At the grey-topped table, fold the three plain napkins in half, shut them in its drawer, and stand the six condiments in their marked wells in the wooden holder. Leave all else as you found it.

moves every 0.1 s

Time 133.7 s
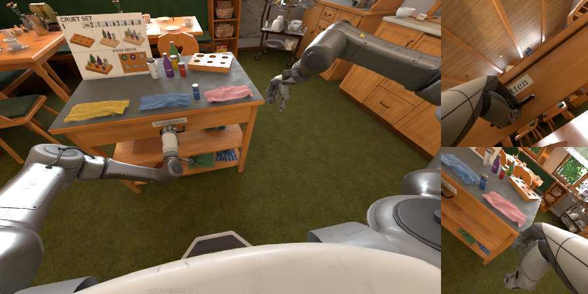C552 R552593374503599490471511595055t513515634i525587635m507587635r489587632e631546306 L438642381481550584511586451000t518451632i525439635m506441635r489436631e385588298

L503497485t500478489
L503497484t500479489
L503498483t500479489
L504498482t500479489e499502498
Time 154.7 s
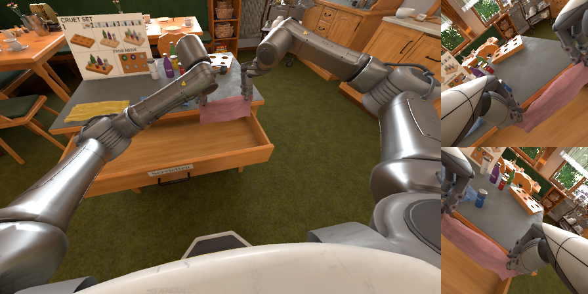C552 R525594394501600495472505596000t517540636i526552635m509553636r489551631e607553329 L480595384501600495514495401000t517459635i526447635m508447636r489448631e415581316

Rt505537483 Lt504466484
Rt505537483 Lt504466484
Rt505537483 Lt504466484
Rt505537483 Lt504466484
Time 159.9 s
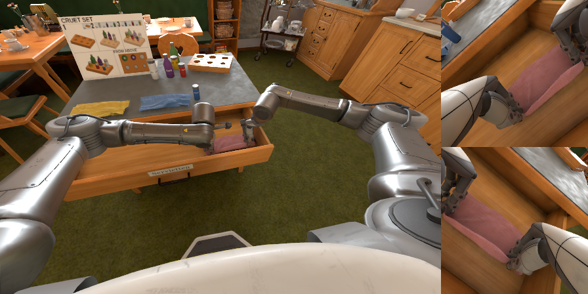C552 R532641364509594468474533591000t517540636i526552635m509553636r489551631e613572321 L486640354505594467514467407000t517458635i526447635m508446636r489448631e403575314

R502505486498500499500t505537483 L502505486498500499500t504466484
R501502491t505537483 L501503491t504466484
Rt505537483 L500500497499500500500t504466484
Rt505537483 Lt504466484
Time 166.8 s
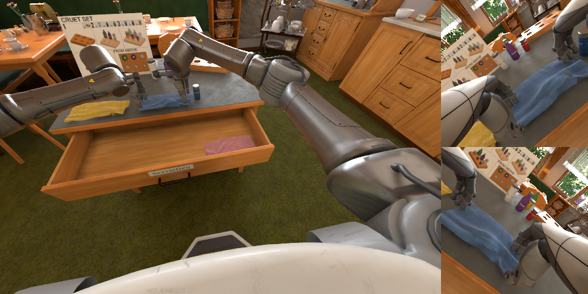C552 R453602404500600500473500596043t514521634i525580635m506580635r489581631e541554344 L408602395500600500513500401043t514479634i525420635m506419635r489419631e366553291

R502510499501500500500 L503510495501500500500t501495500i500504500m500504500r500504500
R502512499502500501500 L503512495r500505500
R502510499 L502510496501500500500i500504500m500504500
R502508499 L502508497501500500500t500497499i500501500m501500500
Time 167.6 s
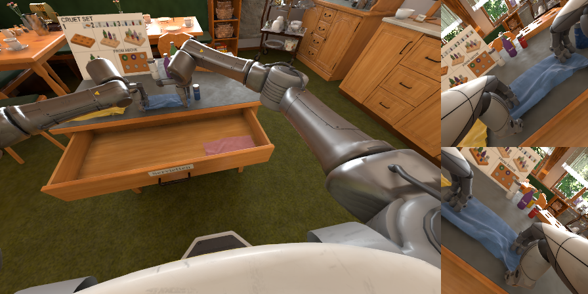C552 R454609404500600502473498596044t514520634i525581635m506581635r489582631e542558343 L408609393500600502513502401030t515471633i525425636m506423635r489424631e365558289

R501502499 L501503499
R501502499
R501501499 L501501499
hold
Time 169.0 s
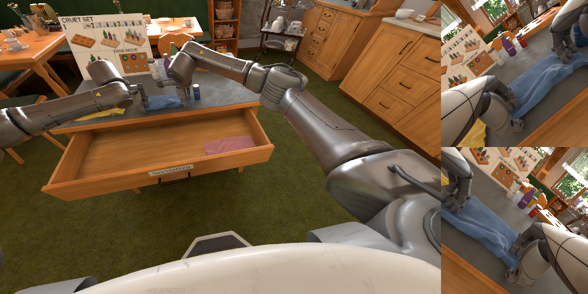C552 R453610404500600502473498596033t514524634i525572635m507574635r489573631e542558344 L408610393500600501512501401023t515472635i525433635m507432635r489434631e365559290

Rt501505500i500495500m500496500r500496500 Lt501493499i500504500m500504500r500505500
Rt501505500i500495500m500496500r500496500 Lt501492499i500504500m500504500r500505500
Rt501505500i500494500m500496500r500496500 Lt501493499i500504500m500504500r500505500
Rt501505500i500494500m500496500r500496500 Lt501494500i500504500m500504500r500505500
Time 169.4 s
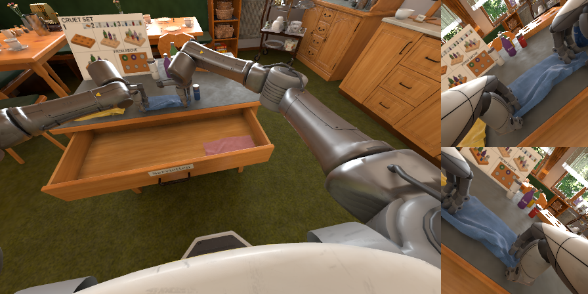C552 R453610404500600502473498596024t515528634i525567636m507569635r489568631e542558344 L408610393500600501512501401013t516467634i525438635m507437635r489440631e365559290

Rt501506500i500494499m500496500r500496500 Lt501494500i500504500m500504500r500505500
Rt501505500i500493499m500496500r500496500 Lt501494500i500505500m500505500r500505500
Rt501505500i500494500m500496500r500496500 L501501500t501492499i500505500m500505500r500505500
Rt501506500i500495500m500496500r500496500 Lt502491499i500505500m500505500r500504500
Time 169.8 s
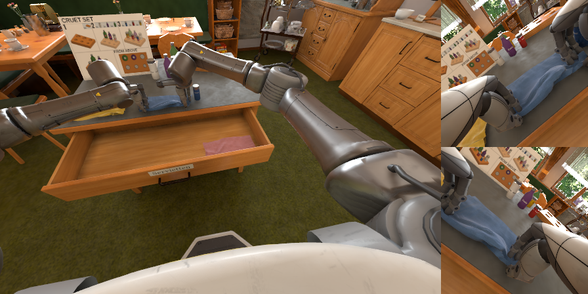C552 R453610404500600502473498596014t515532635i525560636m507564635r489563631e541558344 L408610393500600501512501401004t516463635i525443636m507443635r489447631e365559290

Rt501507500i500494500m500496501r500496500 Lt501491499i500505500m500505500
Rt501507499i500494499m500495500r500496500 Lt502491499i500505499m500505500
Rt501508499i499494499m500495500r500496500 Lt501495499i499502500m500501500
Rt501507500i499495499m500494500r500495500 Lt502484494i498508497m499505497
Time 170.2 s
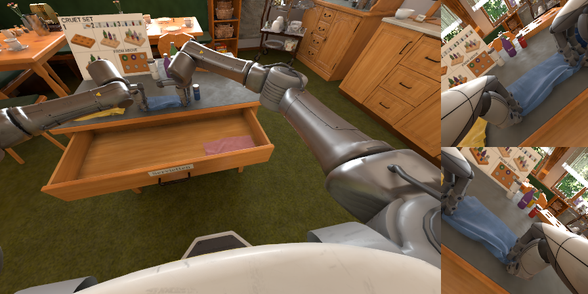C552 R453610404500600502473498596004t516536635i525555636m507558635r489558631e541558344 L408610393500600502512502401000t517460635i525446636m507445636r489448631e365559290

Rm500495500r500495500 Lt503473489i496514494m499508496
Rt501504499m500494500r500495500 Lt505465484i495518492m499510495
Rt502511497i499495499m499497499r500496500 Lt504465484
Rt503524492i497489496m499494497 Lt504465484
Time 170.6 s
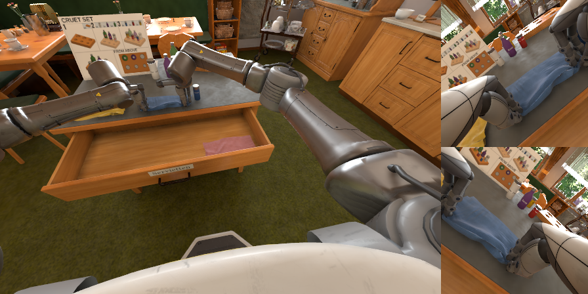C552 R453610404500600503473497596001t516537635i525553635m507555636r489552631e541558344 L408610393500600502512502401000t517459635i526447635m506448635r489448631e365559290

Rt504534486i495484493m499492495 Lt504465484m500508496
Rt505537484i495482492m499490495 Lt504465484
Rt505536484 Lt504465484
Rt505536484 Lt504465484
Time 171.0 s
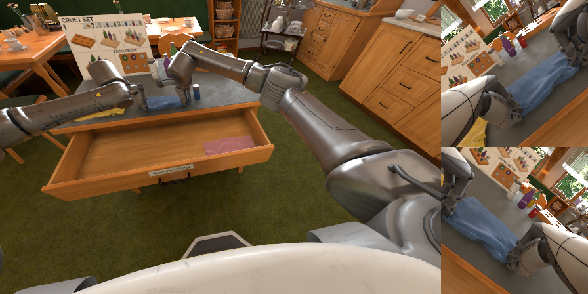C552 R453610404500600502473497596000t517539635i525553635m505553635r489552631e541558344 L408610393500600502512502401000t517459635i526447635m507448635r489448631e365559290

Rt505536484i495482491 Lt504465484
Rt505536484 Lt504465484
Rt504535484i495481491 Lt504465484
Rt504535484 Lt504465484
R502501500t504534484 Lt504465484
R502500500t504534484 L501499499t504465484
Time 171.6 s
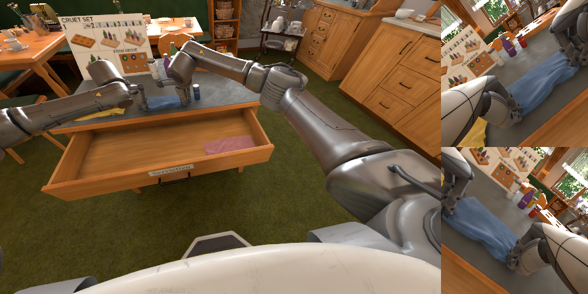C552 R453610404500600502473498596000t517540635i526554636m505553635r489552631e541558344 L408610393500600502512502401000t517459635i526447635m507448635r489448631e365559290

R502498500t504535484 L501497499t504465484
R501496499t504534484 L500496499t504465484m498509495
R501494499t504534484 L500493499t504465484
R501492498t504534484 L501491499t504465484
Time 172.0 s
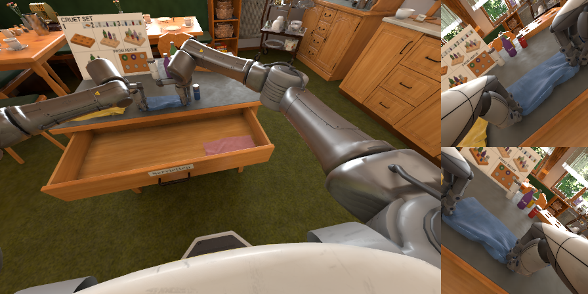C552 R454609404500600502473498596000t517541635i526554636m505553635r489552631e542557343 L408609393500600502513502401000t517458635i526446635m505449634r489448631e365558289

R502490498t504534484 L502490498t504466484i494519491
R501489498t504534484e497499500 L502489498t504466484
R501488497t504534484e497500500 L501488498t504466484
R501488496499500500500t504534484 L501487498t504467484
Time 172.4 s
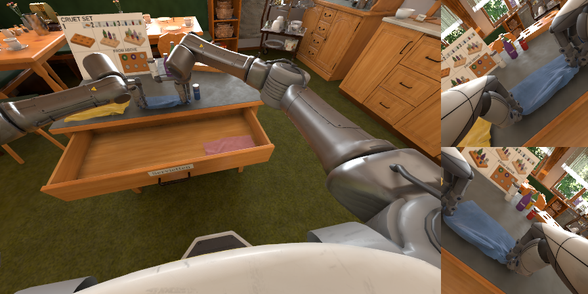C552 R453605404500600502473498596000t517541635i526554636m505553635r489552631e542556344 L409605393500600502512502401000t517457635i526446636m505449634r489448631e365556289

R502486496t504534484 L501486497499500500500t504467484
R502485496499500500500t504534484 L501484496t504467484
R502484496499500500500t504534484 L502483496499500500500t504467484e501489502
R502483496t504534484 L502482496t504467484e501488502
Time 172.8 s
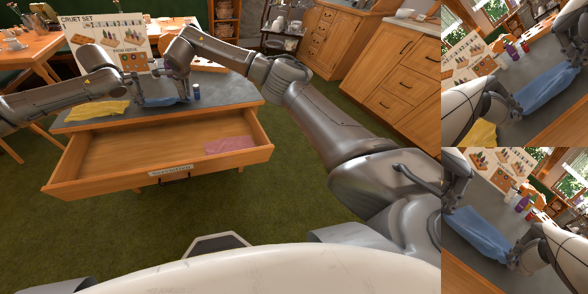C552 R454599402500600501473499596000t517541635i526554636m505553635r489552631e543553344 L409599392500600501513501401000t517457635i526446636m505449634r489448631e364552289

R502485496499500500500t504534484 L502486497t504467484
Rt504534484 L501491498t504467484
Rt504534484 Lt504467484
Rt504534484 Lt504467484
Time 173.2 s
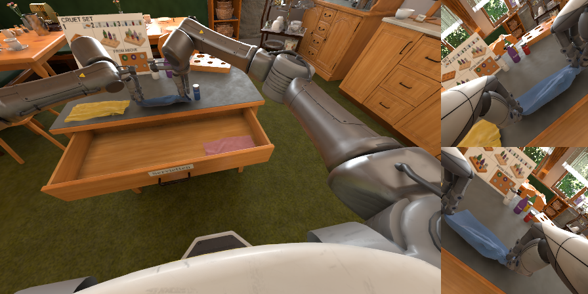C552 R454596401500600500473500596000t517541635i526554636m505553635r489552631e543551344 L409596391500600500512500401000t517457635i526446636m505449634r489448631e364550289

Rt504534484 Lt504467484
Rt504534484 Lt504467484
Rt504534484 Lt504467484
R501498498t504534484 L501499498t504467484
Rt504534484 Lt504467484
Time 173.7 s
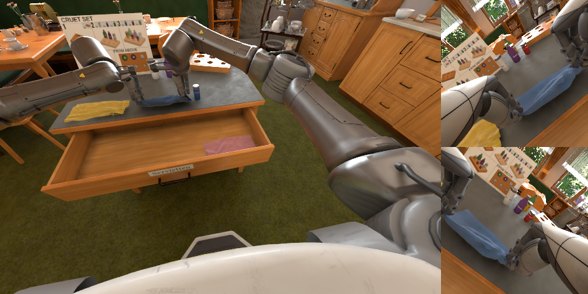C552 R454596401500600500473500596000t517541635i526554636m505553635r489552631e543551344 L409596391500600500512500401000t517457635i526446636m505449634r489448631e364550289

Rt504534484 Lt504467484
Rt504534484 Lt504467484
Rt504534484 Lt504467484
R502498498t504534484 L501498498t504467484
R502492494t504534484 L502491494499499500500t504467484
R503484489t504534484 L503484489t504467484
R504480486499499500500t504534484 L504480485t504467484
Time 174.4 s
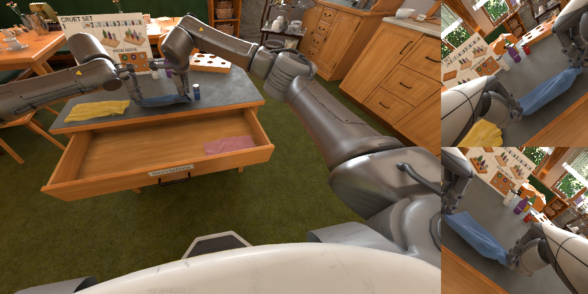C552 R454593399500600500473500596000t517541635i526554636m505553635r489552631e544549344 L409593389500600499513499401000t517457635i526446636m505449634r489448631e363548288

R504482485t504534484 L504482485t504467484
R504485485t504534484 L503484485499499500500t504467484
R504487485t504534484 L504487486t504467484
R504490485499499499500t504534484 L504490485t504467484
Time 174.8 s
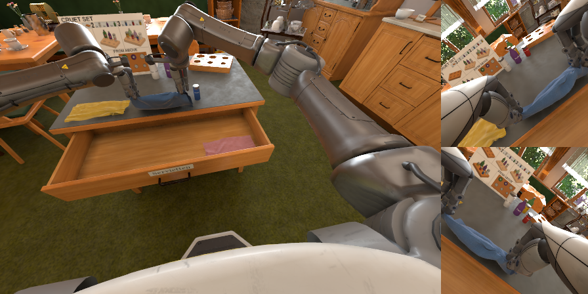C552 R456587393500600499473501596000t517541635i526554636m505553635r489552631e547546344 L410587383501600499514499401000t517457635i526446636m505449634r489448631e361545285

R504492484t504534484 L504493484499500500500t504467484
R504495483t504534484 L504495483t504467484
R506497482499500500500t504534484 L505497482t504467484
R507498481t504534484 L507498481499500500500t504467484
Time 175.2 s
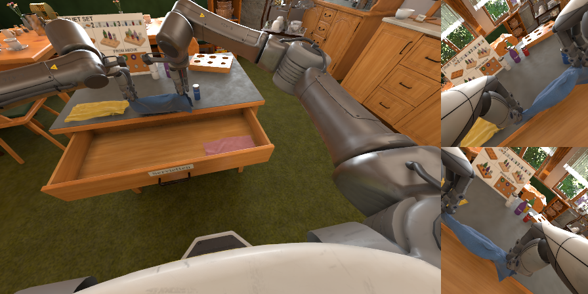C552 R457585387501600498472502596000t517541635i526554636m505553635r489552631e549545345 L411585376501600498515498401000t517457635i526446636m505449634r489448631e359543282

R507498481t504534484e505505501 L507498482t504467484
R507499484499500500500t504534484 L506497485498500500500t504467484
R506500488498500500500t504534484 L506499488t504467484e500495499
R505500493t504534484 L506500493t504467484e501496501
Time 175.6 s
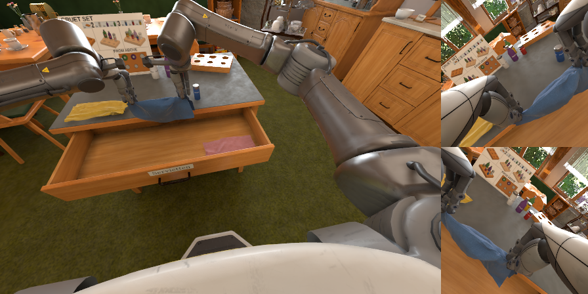C552 R460585381501600497472503596000t517541635i526554636m505553635r489552631e553546345 L414584370501600497514497401000t517457635i526446636m505449634r489448631e358542279

R505502496t504534484 L505502496t504467484e501502502
R505505498499500499500t504534484 L504506498499500500500t504467484e502505504
R504509498t504534484 L504509498t504467484
R504511498t504534484 L505511499499500500500t504467484
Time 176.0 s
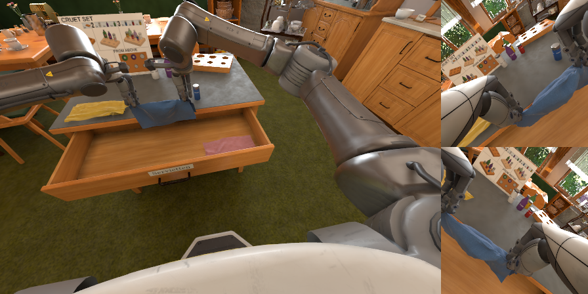C552 R461587379502600496472505596000t517541635i526554636m505553635r489552631e554547345 L415587369501600496515496401000t517457635i526446636m505449634r489448631e358543280

R504514499t504534484 L505513499t504467484
R505516500499500500500t504534484 L505515499t504467484
R505516499t504534484 L504516499t504467484
R504510499t504534484 L503511499t504467484
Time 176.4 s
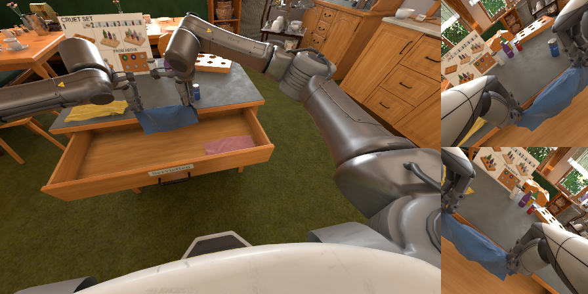C552 R462593379502600495472506596000t517541635i526554636m505553635r489552631e555550345 L417593369501600495514495401000t517457635i526446636m505449634r489448631e358546281

Rt504534484 L502503500500500500500t504467484
Rt504534484 Lt504467484
Rt504534484 Lt504467484
Rt504534484 Lt504467484
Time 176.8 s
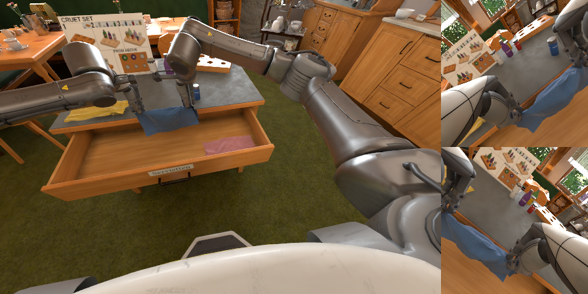C552 R463595379502600495472506596000t517541635i526554636m505553635r489552631e556551345 L417594369501600495514495401000t517457635i526446636m505449634r489448631e358547281

Rt504534484 Lt504467484
Rt504534484 Lt504467484
Rt504534484 Lt504467484
Rt504534484 Lt504467484
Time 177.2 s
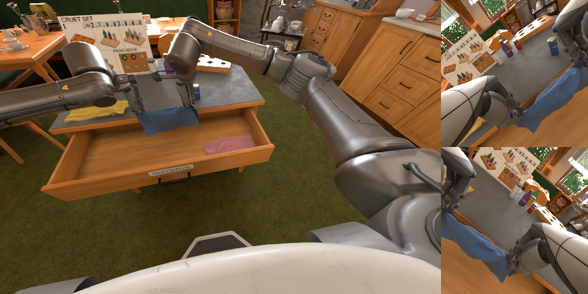C552 R463595379502600495472506596000t517541635i526554636m505553635r489552631e556551345 L417594369501600495514495401000t517457635i526446636m505449634r489448631e358547281

Rt504534484 Lt504467484
Rt504534484 Lt504467484
R501501499t504534484 L501500499t504467484
R500509499t504534484 L501509499t504467484
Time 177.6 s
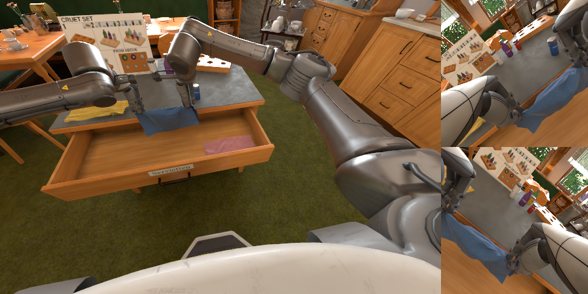C552 R463595379502600495472506596000t517541635i526554636m505553635r489552631e556551345 L417595369501600495514495401000t517457635i526446636m505449634r489448631e358547281

R500518499t504534484 L500518499t504467484
R500522499t504534484 L500523499499500500500t504467484
R500522499499500500500t504534484 L500522499499500500500t504467484
R501521499t504534484 L500521499499500500500t504467484
